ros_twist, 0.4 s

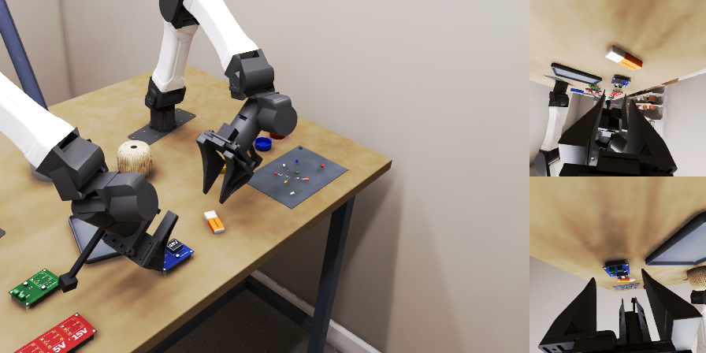R 380 -133 894, 10 66 -75, -99 12 -3, 75. L 397 59 929, -11 -79 -61, 99 -13 -1, 41. Camera 912 -683 1600, -40 72 -57, 85 52 7

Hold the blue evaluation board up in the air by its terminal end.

right_twist: {linear: {x: 0.029, y: 0.087, z: -0.052}, angular: {x: 0.13, y: 0.01, z: -0.08}}
right_gripper: {position: 0.070}
left_twist: {linear: {x: 0.000, y: 0.000, z: 0.000}, angular: {x: 0.00, y: 0.00, z: 0.00}}
left_gripper: {position: 0.041}
